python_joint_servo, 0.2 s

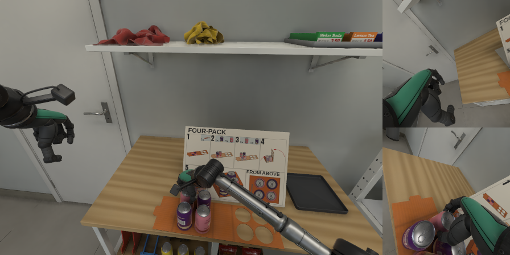R joints 34 24 -46 94 27 -65 22, 519 -51 931, 0 0 -100, 91 41 0, 46, tips 16 16 124, 24 77 125, 6 77 126, -10 43 56, -22 42 51. L joints 56 59 -33 119 57 -97 45, 471 260 1205, -1 0 -100, -100 -9 1, 37, tips 15 -11 112, 15 -82 113, 6 -43 74, -10 -41 66, -21 -39 59. Torso joints 384. Base. Camera 98 -11 1468, 86 -11 -50, -12 -99 0
right.servo_j([0.591, 0.425, -0.808, 1.643, 0.465, -1.142, 0.382])
right.gripper.move(0.046)
right.move_thumb(0.016, 0.016, 0.124)
right.move_index(0.024, 0.077, 0.125)
right.move_middle(0.006, 0.077, 0.126)
right.move_ring(-0.010, 0.043, 0.056)
right.move_little(-0.022, 0.042, 0.051)
left.servo_j([0.982, 1.037, -0.583, 2.080, 0.996, -1.686, 0.791])
left.gripper.move(0.037)
left.move_thumb(0.015, -0.011, 0.112)
left.move_index(0.015, -0.082, 0.113)
left.move_middle(0.006, -0.043, 0.074)
left.move_ring(-0.010, -0.041, 0.066)
left.move_little(-0.021, -0.039, 0.059)
torso.move(0.384)
base.move(0.000, 0.000, 0.000)

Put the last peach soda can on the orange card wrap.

right.servo_j([0.587, 0.422, -0.811, 1.634, 0.459, -1.130, 0.381])
right.gripper.move(0.033)
right.move_thumb(0.016, 0.018, 0.124)
right.move_index(0.024, 0.076, 0.125)
right.move_middle(0.006, 0.076, 0.126)
right.move_ring(-0.011, 0.042, 0.056)
right.move_little(-0.022, 0.041, 0.051)
left.servo_j([0.982, 1.038, -0.583, 2.080, 0.996, -1.686, 0.791])
left.move_index(0.015, -0.083, 0.113)
